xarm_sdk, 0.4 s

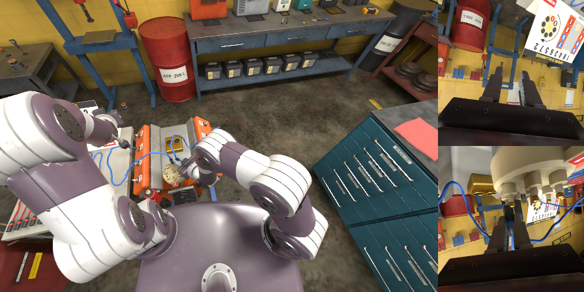R 383 201 1033, 58 70 -41, -77 64 0, 15. L 448 427 1276, 73 47 -50, -53 85 0, 32. Base. Head 0 57. Camera 11 2 1747, 54 0 -84, 0 -100 0
right.set_servo_cartesian([383.5, 201.3, 1033.3, 179.9, 65.5, -129.6])
right.set_gripper_position(131)
left.set_servo_cartesian([447.7, 427.5, 1276.2, 179.6, 60.3, -148.1])
left.set_gripper_position(287)
base.move(0.0, 0.0, 0.0)
head.move(0.1, 57.3)

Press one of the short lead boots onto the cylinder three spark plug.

right.set_servo_cartesian([382.7, 200.9, 1019.7, 179.9, 65.5, -129.5])
right.set_gripper_position(1)
left.set_servo_cartesian([446.8, 426.8, 1276.8, 179.6, 60.3, -148.1])
